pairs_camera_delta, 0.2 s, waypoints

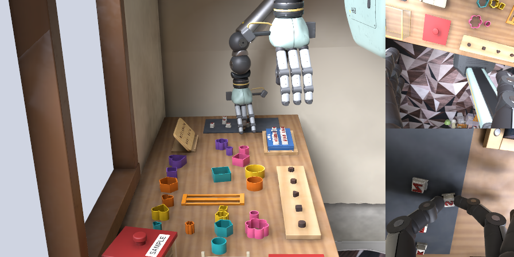R 188 -14 2112, 6 96 29, 11 28 -95, 11, tips 0 -16 144, 23 93 137, 0 12 146, -23 92 138. L 198 -86 1165, 5 94 33, -8 -33 94, 126, tips 0 76 145, 23 -74 147, 0 -74 147, -23 -74 147. Base. Camera 726, -5 -94 -33

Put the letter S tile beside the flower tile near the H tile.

R: position x=-1 y=-8 z=-3 grip=-11 thumb thumb_x=+0 thumb_y=+2 thumb_z=-1 index index_x=+0 index_y=-3 index_z=+2 middle middle_x=+0 middle_y=-4 middle_z=-1 ring ring_x=+0 ring_y=-2 ring_z=+2 | L: position x=+0 y=+0 z=+0 rotation rx=+0.1 ry=+0.0 rz=+0.0 | base forward=+0 left=+0 turn_left=+0.0
